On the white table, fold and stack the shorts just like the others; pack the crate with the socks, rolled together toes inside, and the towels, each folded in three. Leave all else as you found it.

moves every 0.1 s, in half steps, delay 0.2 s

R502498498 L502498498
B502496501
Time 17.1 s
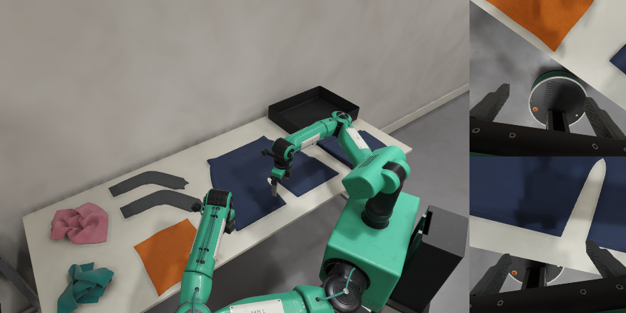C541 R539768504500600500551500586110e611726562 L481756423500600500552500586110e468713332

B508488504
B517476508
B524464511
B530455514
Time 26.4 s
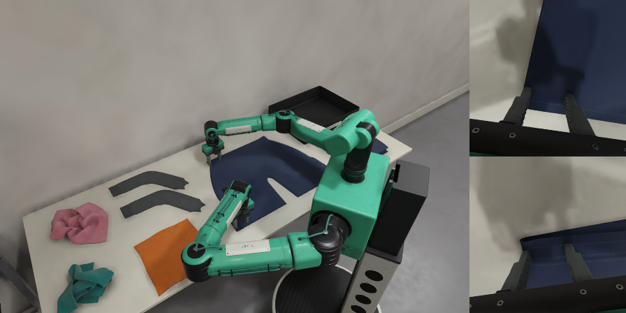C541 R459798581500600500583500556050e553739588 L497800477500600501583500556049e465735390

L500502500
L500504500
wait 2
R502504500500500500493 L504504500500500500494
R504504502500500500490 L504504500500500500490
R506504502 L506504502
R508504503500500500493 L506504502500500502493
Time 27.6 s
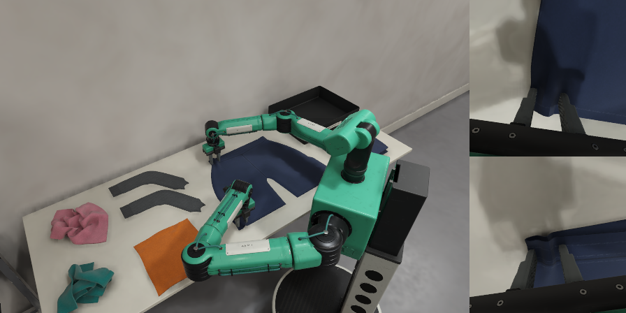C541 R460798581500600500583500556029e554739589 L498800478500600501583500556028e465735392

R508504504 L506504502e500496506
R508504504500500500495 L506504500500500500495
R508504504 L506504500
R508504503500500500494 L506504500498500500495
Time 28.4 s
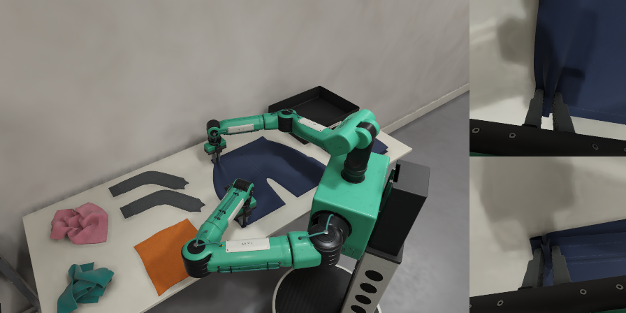C541 R462798583500600500583500556010e556739590 L500800479500600501583500556012e464735394

R506504504 L508504503
R506504504 L508504503498500500495
R508504504 L506504502500500500495
R508504504 L506504502500500500495
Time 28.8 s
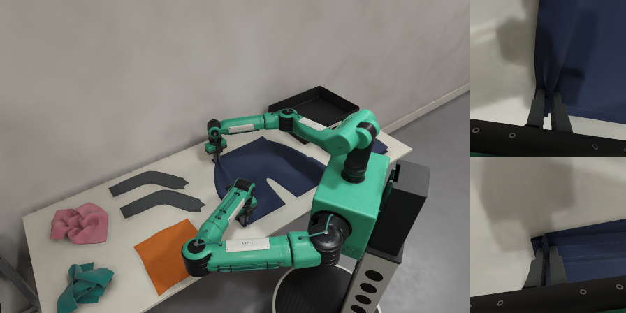C541 R462798583500600500583500556007e557739591 L501800480500600501583500556009e464735395

hold
hold
hold
R502498500 L502496498
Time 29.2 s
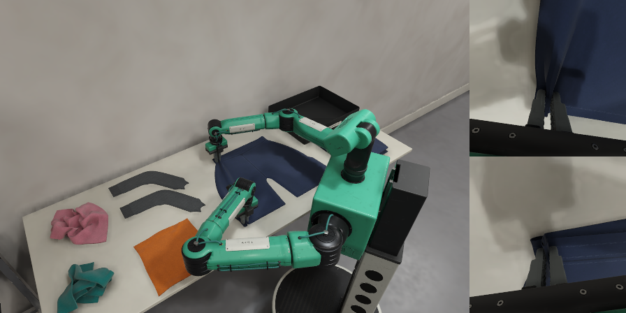C541 R463798584499600500583500556007e557739591 L501800480500600501583500556009e464735396

R502492500 L502486498
R502486500 L502476498
R504478500500500500500 L504466500
R504474500 L506460500
R504472500 L508454503
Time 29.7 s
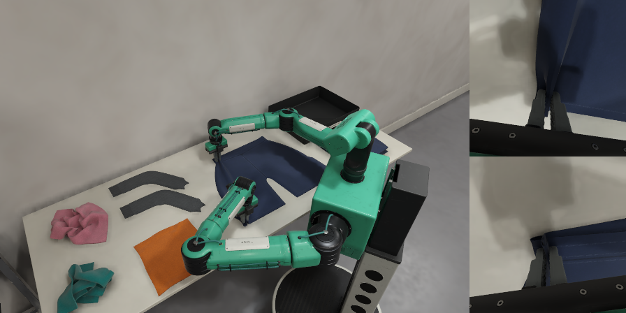C541 R463797584500600500583500556007e557739592 L501798480500600501583500556008e464734395

R506470502 L510450505
R508466504 L514446507
R510464505 L518444507
R512466505 L519444509
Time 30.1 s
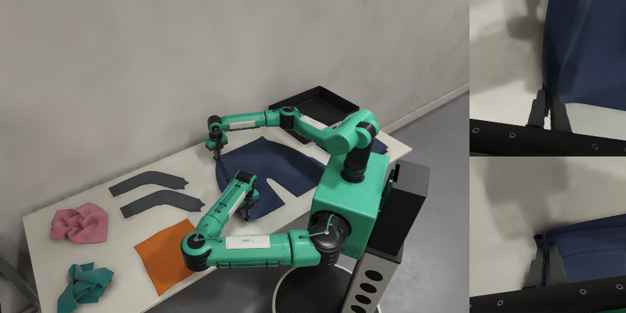C541 R464791584500600500583500556007e558735593 L502787481500600501583500556008e464728397

R512468507 L521446511e502466524
R514468507 L523448513e502464524
R516466507 L527448516
R517468509 L529450518
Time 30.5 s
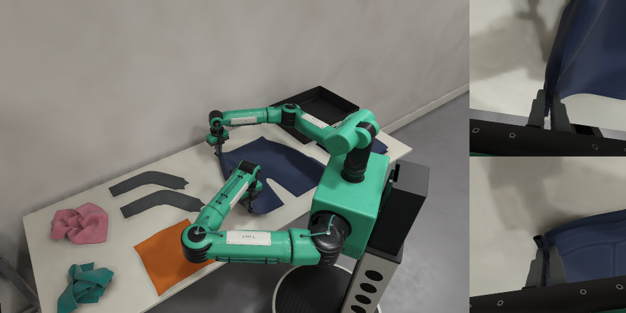C541 R466785585500600500583500556007e560733594 L506777483499600500583500556008e464722400

R517470511 L531452520
R519472511 L533454520
R521472511 L535454520
R521472511 L537456522
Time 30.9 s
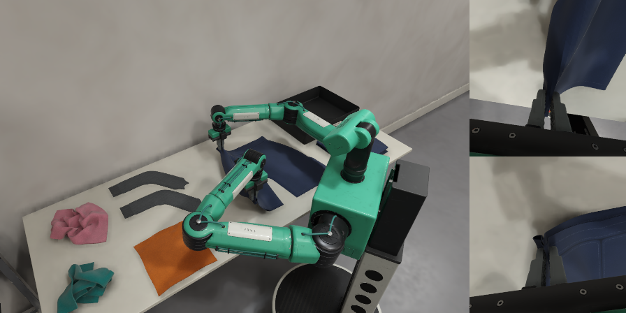C541 R469778588500600500583500556007e564730597 L512766487499600500583500556008e466714409

R523474512 L541460525
R525476514 L542462527
R525476516 L544464527
R525476516498500502500 L546466527500500502500
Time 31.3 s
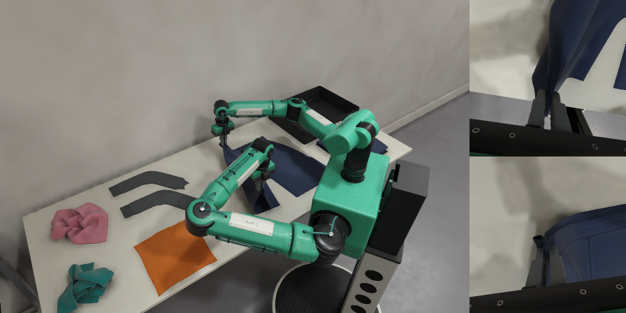C541 R473774590500600500583500556007e567728599 L519758492499600500583501556008e467710416

R527478516498500504500 L546468527498500504500
R529480516498500506500 L548470529496500504500
R529482516496500506500 L550474531496500506500
R529484516496500508500 L550476531496500508500
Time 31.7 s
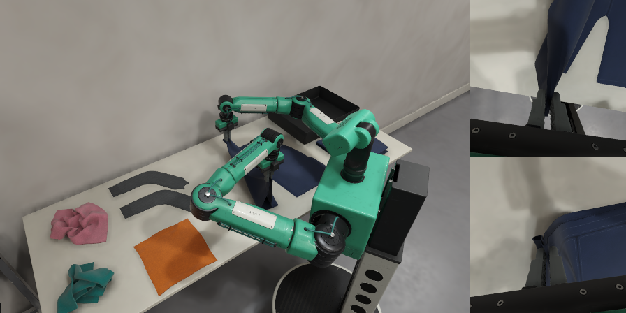C541 R479769595498600499583502556007e575727603 L529750499497600499583503556008e473702430

R529486516494500508500 L552478531496500508500
R529486516493500510500 L552480531496500508500e542466561
R531488518493500510500 L554484531495500510500
R531490518493500510500 L554488531495500510500
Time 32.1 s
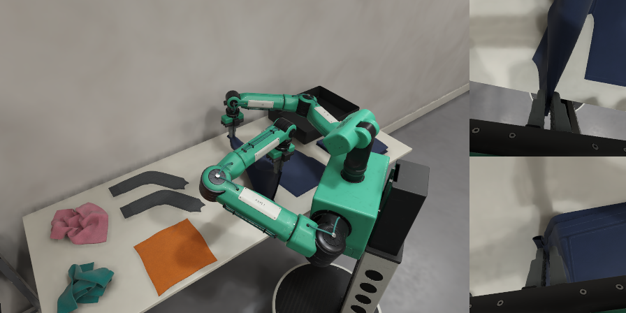C541 R484767598493600496582508556007e581727606 L538746505493600495583509556008e479697441

R531490518493500512500 L554490531493500512500e558466562
R529492516493500512500 L550492529493500512500e567448550
R519496509 L533496518496500508500e546458527
hold
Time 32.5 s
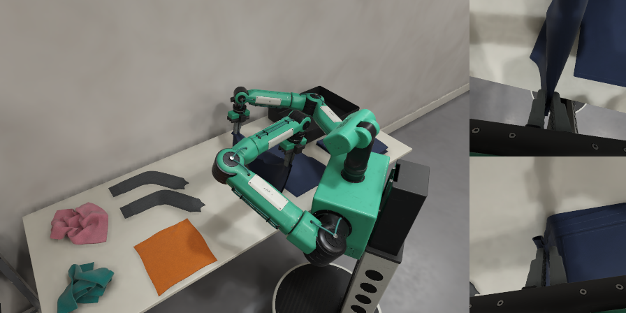C541 R491765603485598490581518556007e593729610 L550744513484598490581519555008e494686456

hold
hold
R502496498
hold
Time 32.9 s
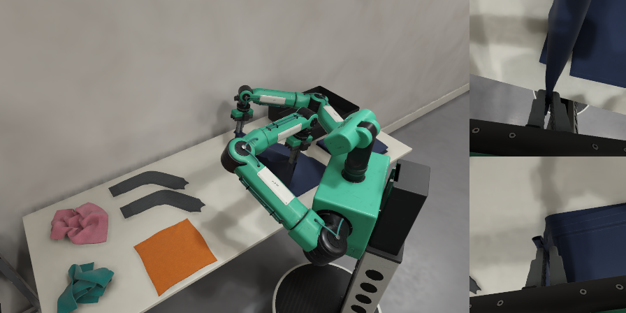C541 R492765604483598489581520555007e594729610 L553744515482598489581521555008e496684457

R506496498 L506496498
R504496498
L502498496
R502496498 L502498496
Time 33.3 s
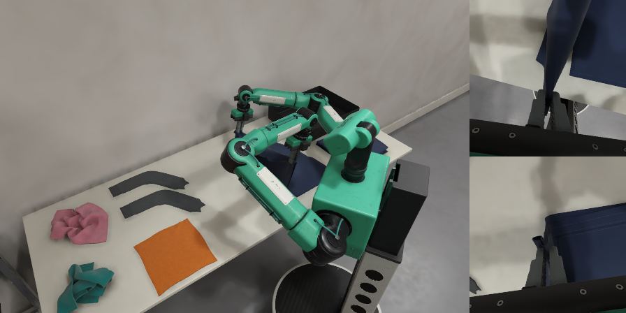C541 R493765604483598489581520555007e595729610 L553744515482598489581521555008e496684458

hold
hold
hold
R500496496
R498496496 L498498496 B499499500
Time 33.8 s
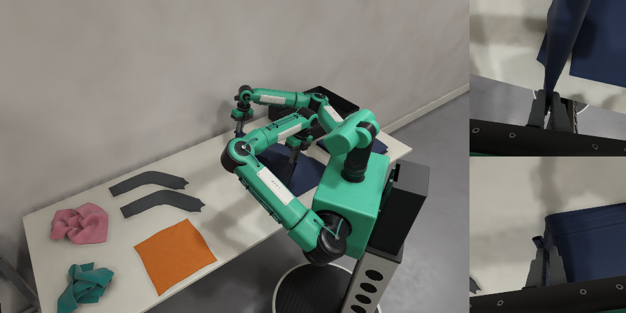C541 R493764604483598489581520555007e595729610 L553743515482598489581521555008e496683458

R496496494 L496498494
R496498494 L496498494 B499497500
R494498494 L497498492 B498496500
R494498494 L494498494 B497496500
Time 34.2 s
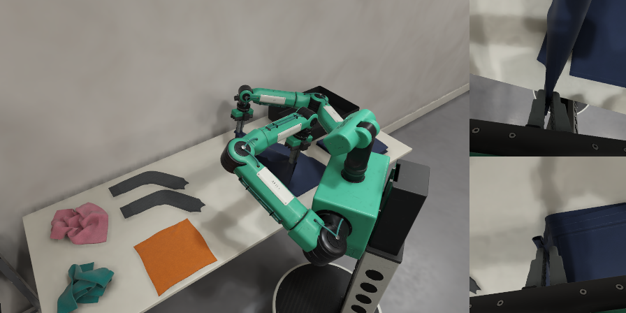C541 R493764604483598489581520555007e595729610 L553743515482598489581521555008e496684457

R495498492 L493498492 B497496500
R491496489 L491498487 B497495500
R487496489 L489500487 B497494500
R487498489 L489500489 B496493500
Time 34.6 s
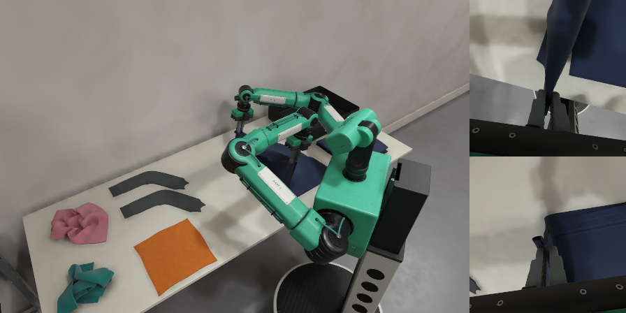C541 R494764604483598489581520555007e595729611 L553743515482598489581521555008e497684457

R487498487 L487498489 B496492500
R487496487 L487496487 B495492500
R485496487 L485498485 B495491500
R483496485 L483498483 B495491500
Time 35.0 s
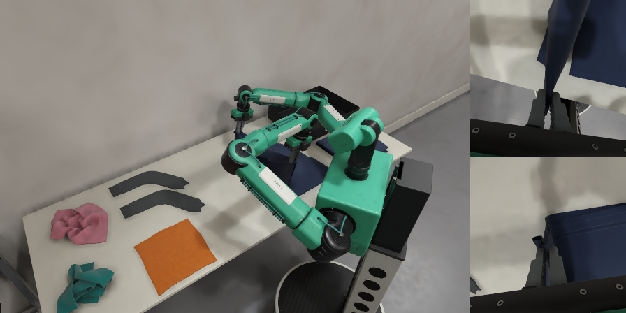C541 R493764604483598489581520555007e595729612 L553743515482598489581521555008e497684456

R483498485 L481498485 B495490500
R481498485e480496493 L481498485 B494490500
R479498483e477494490 L481498483 B493489501
R479496481500502502500 L481498481 B493488500
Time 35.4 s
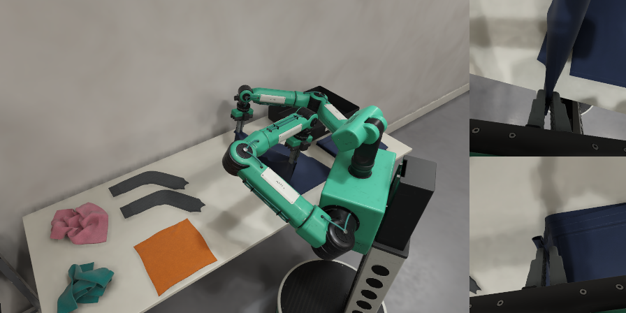C541 R493764604483598489581520555007e595728614 L553744515482598489581521555008e498684455

R479496481 L479498481 B493488500
R477494483 L477494483 B493487500
R475498482 L475498480 B493487500
R475498480 L473498478e482500473 B492487500
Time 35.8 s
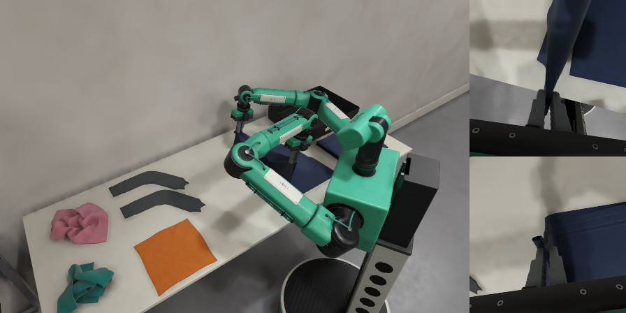C541 R493764604482598489581521555007e595728615 L553743515482598489581521555008e500686454

R475498480 L475500478 B492487500
R475496476 L475498476 B492486500
R473498478 L473498478 B492485500
R473498480 L471498480 B491485500
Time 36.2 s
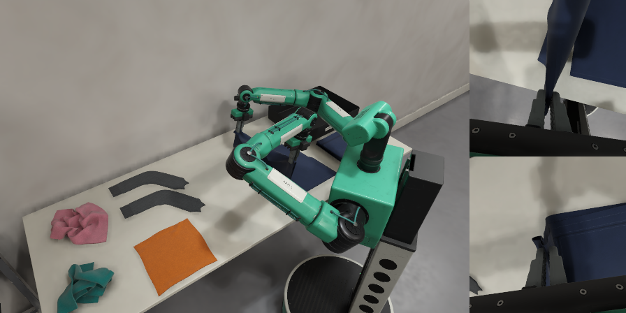C541 R493764604483598489581521555007e595727617 L553743515482598489581521555008e502686451

R471498478 L473500478 B491485501
R473496478 L473498476 B491485501
R471496476 L471496476 B491484500
R471496476 L471498476 B491484500
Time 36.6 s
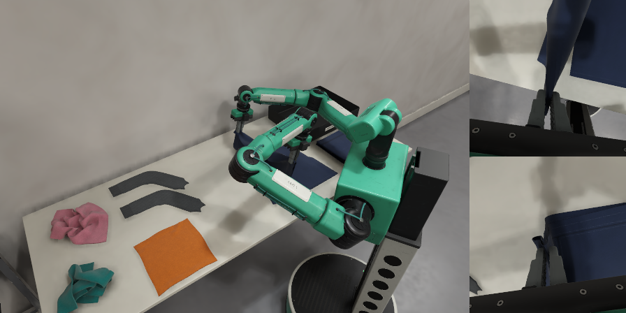C541 R493764604483598488581521555007e595727617 L553744515482598489581521555008e505687449

R471498478 L473498476 B491484500
R471498478 L471498476 B491485500
R471498478 L469498476 B491485500
R471496476 L471498476 B491484500
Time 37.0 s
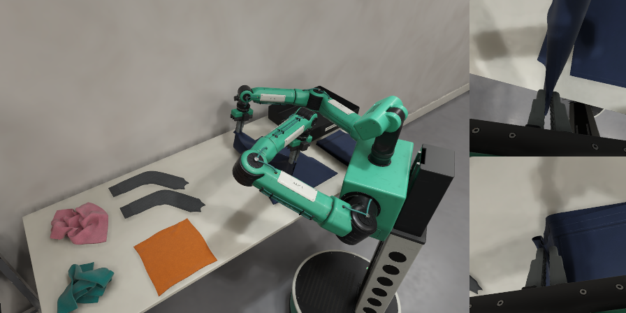C541 R493764604483598489581521555007e595726618 L553743515482598489581521555008e508689446

R471496476 L471498476 B491484500
R471498478 L473498478 B491484500
R471498478 L471498478 B491485500
R471498478 L471498476 B491485500
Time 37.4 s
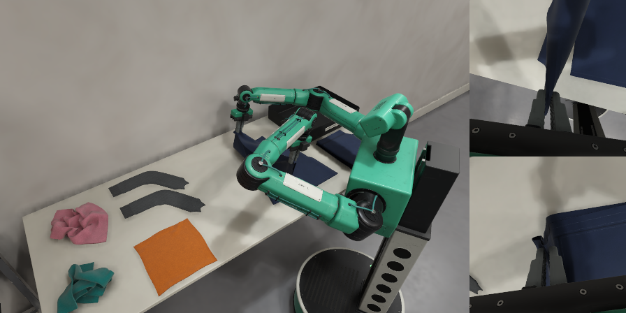C541 R493764604483598489581521555007e595726618 L553743515483598489581521555008e511690444

R473498478 L471498476 B491485500
R473498476 L473498478 B491485500
R475498478 L475498478 B492485501
R473498480 L475498478 B492485500
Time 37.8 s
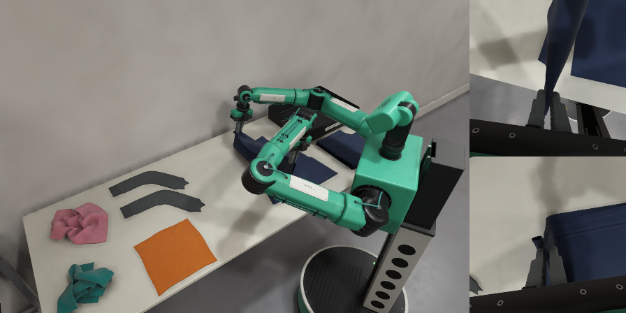C541 R493764603483598489581521555007e595725617 L553743515483598489581521555008e516692441

R473498480 L473498478e496506470 B492486500
R475498480 L475498480e498504472 B492486500
R477496481 L477498481 B492486500
R479496483 L477498481 B492487500
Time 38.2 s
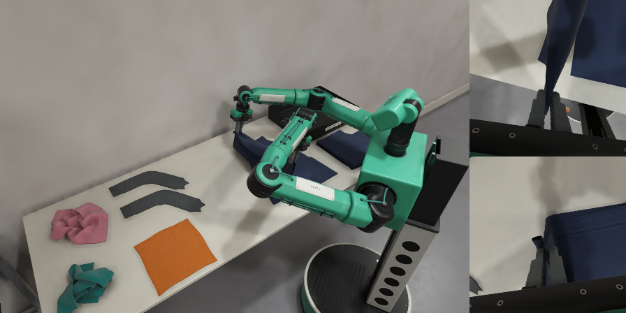C541 R492765603483598489581521555007e595725615 L553743515483598489581521555008e521693438

R479498483 L479498483 B493488500
R479498483 L479498483 B493488500
R479498483 L479498483 B493488501
R481496485 L481498485 B493489501
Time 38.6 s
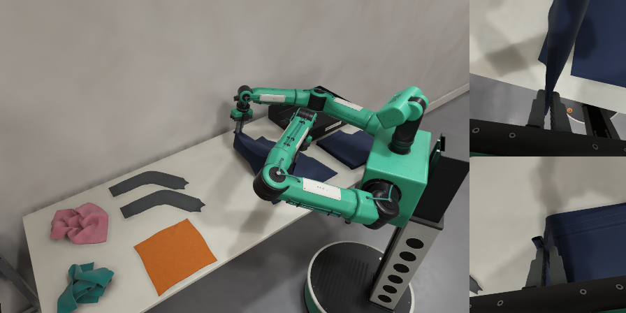C541 R493764603483598489581521555007e595724613 L553743515483598489581521555008e525695436

R483496485 L483498485 B494489500
R485498487 L483498485 B494490499
R485498489 L483498487 B495491500
R487498487 L485498487 B495492500
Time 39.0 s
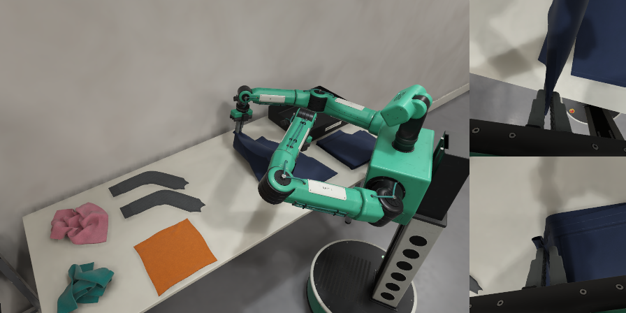C541 R493764603483598489581521555007e596724610 L553743515483598489581521555008e529696435

R487496487 L487498487 B496492500
R489498489500500500500 L489498489 B496492500
R491496491 L491498491 B496493500
R493498492 L491498491 B496494500
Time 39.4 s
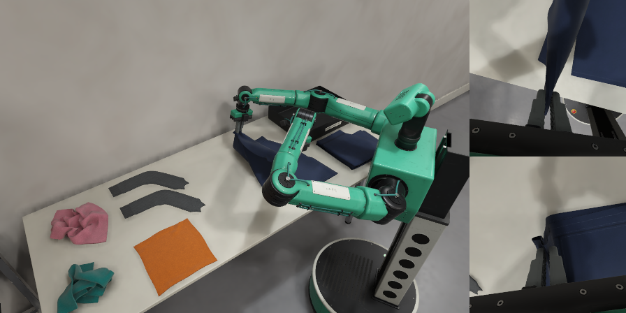C541 R492764603483598489581521555007e595723607 L553743514483598489581521555008e532697433

R495498492 L493498492 B497495500
R495498492 L495498492 B497495500
R494500494 L494498494 B498496500
R498498496 L496498496 B498497500
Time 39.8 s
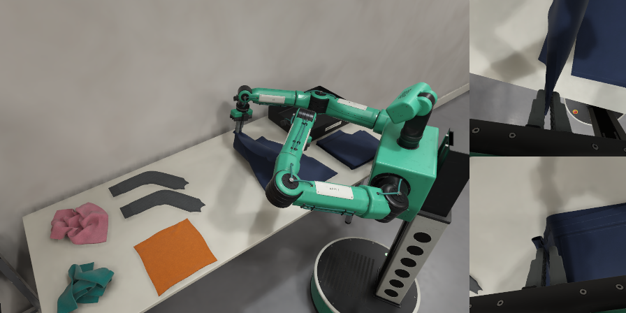C541 R492764603483598488581521555007e595723605 L553743514483598489581521555008e535698433

R500498496 L498498498 B499497500
R502498498 L500498498
B499499501
R502498500
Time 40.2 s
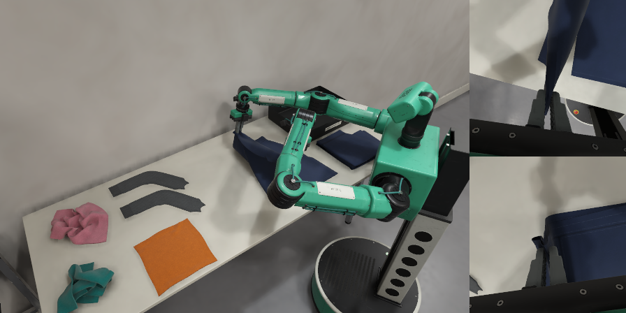C541 R492764603483598489581521555007e595723603 L553744514483598489581521555008e536698433

hold
hold
L502498500
hold
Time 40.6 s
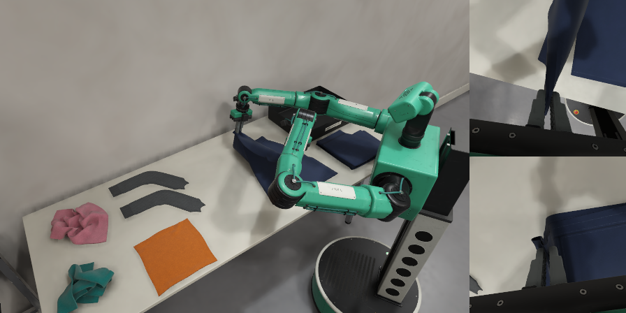C541 R492764603483598489581521555007e595722603 L553743514483598489581521555008e536698432

hold
hold
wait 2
R510498507496500506500 L519498515496500506500e504478530
R515498511491500513500 L536500528491500511500e508462559
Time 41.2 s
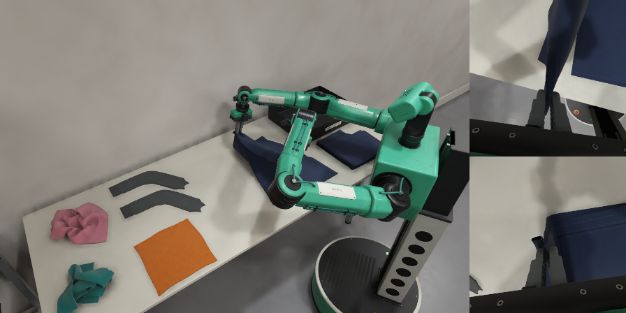C541 R492764603483598489581521555007e595722603 L553743514483598489581521555008e536698432

R523498519489500515500 L548500537489500515500
R529498520491500513500 L548500535489500513500
R529498516491500513500 L548504531491500511500
R529502514491500515500 L550506531491500513500
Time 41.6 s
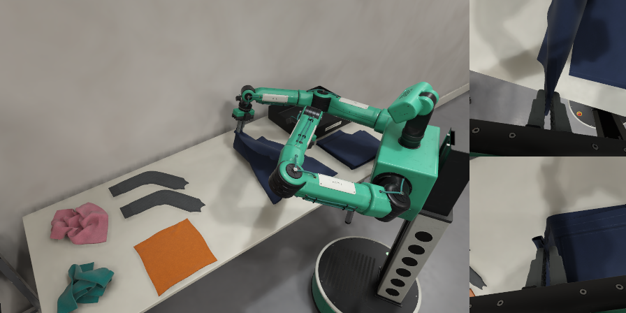C541 R495764606475595483579530554007e603726616 L560744520475595483579530554008e538691446

R531502516489500515500 L554510531491500513500
R533504518489500515500 L554512533491500513500
R531506520489500515500 L552516533491500513500
R529508516489500513500 L550518531489500513500
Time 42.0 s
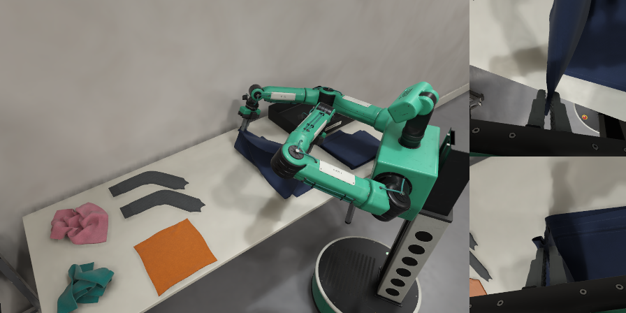C541 R501765609466591477575541551006e614731629 L570746526466591477575541551008e542687463

R527508516491500513500 L548520529491500513500
R527510514491500513500 L548522529491500513500
R525512514491500513500 L546524527491500513500
R525514514491500513500 L544528527491500511500
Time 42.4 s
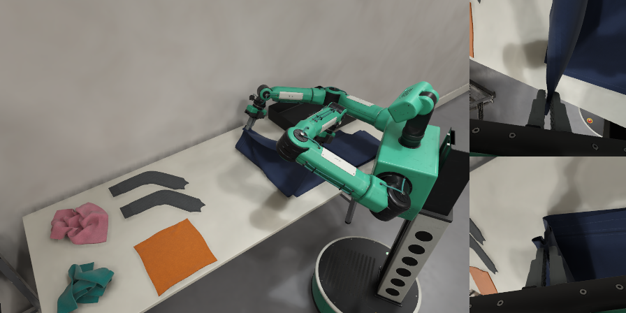C541 R506767613458586472571551549006e622735636 L579749533458586471571551548008e546685476

R523514513491500511500 L541530525493500512500
R523516512491500511500 L541532523493502512500
R521518509493500512500 L539534522493502510500e540510565
R519516511493500510500 L539536521494500508500
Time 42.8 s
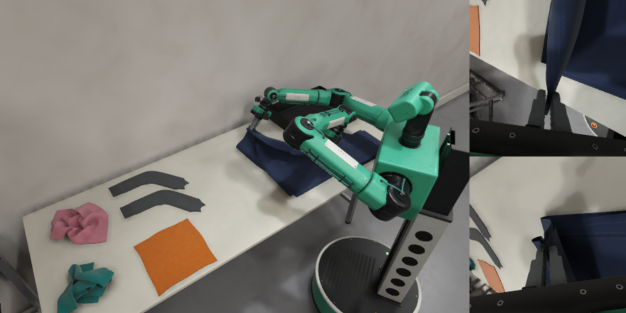C541 R511771616449579465565561544006e633743643 L588756540449579465565562545008e556686497

R519518509496500508500 L535538520496500508500
R517520509496500508500 L533540518497500508500
R518522507496500508500 L531540516498500506500
R516522507496500506500 L529542514498500504500
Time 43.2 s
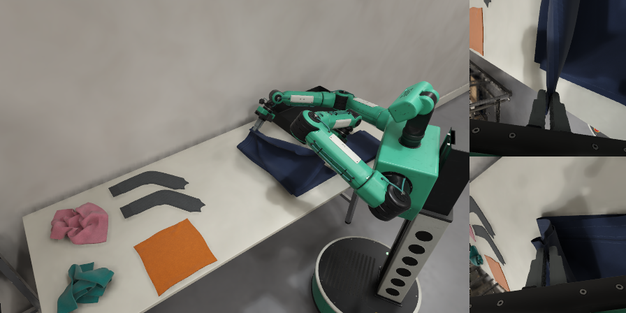C541 R515776619444574462561567542006e640748646 L596764545444574462561568541006e564690509

R514522507 L525544514498500504500
R512524505500500502500 L523546512
R510524503500500502500 L519546511
R510524503 L517546509e504550524
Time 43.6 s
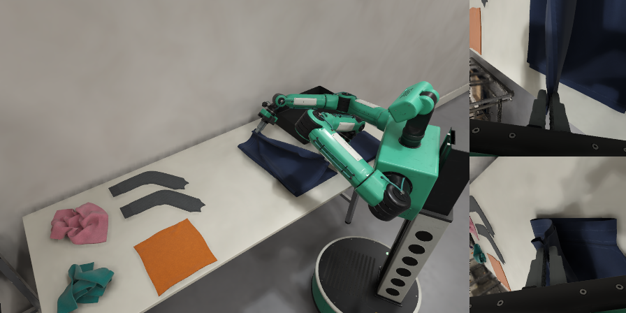C541 R518780621442571460559570540006e643750647 L601772548442571460559570540006e569694515

R508524503 L516548507e495568522
R506524502 L514548505e491574517
R504522500 L508542503e493560512
R504520498 L506536500e496550508
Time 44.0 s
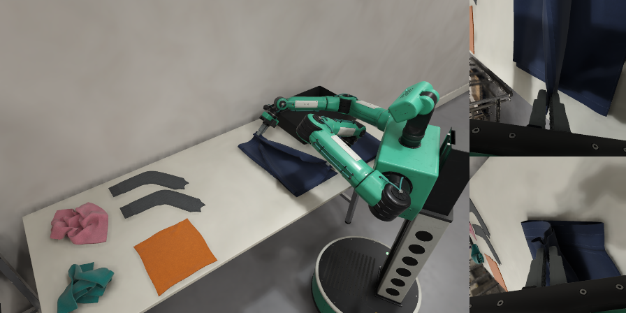C541 R520786622442571460558571540006e646753647 L604782550442571460558571540006e570704521

R504514498 L506528498e498538506
R502512498 L504524498e498530504
R500510498 L502520498e500526504
R500508496 L502516498e498522502
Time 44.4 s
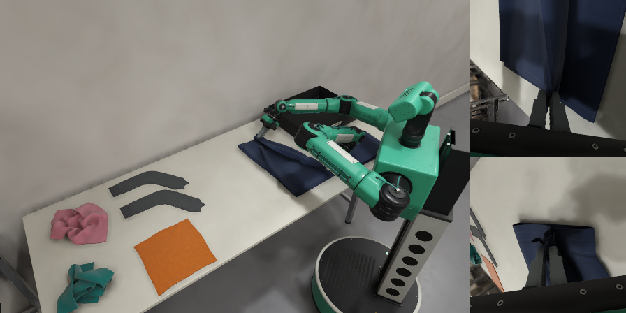C541 R520791623442571460558571540006e647755647 L606791551442571460559571540006e569716523

L502510496e500514502
Le498508500
R500498498
L500498498500500500500
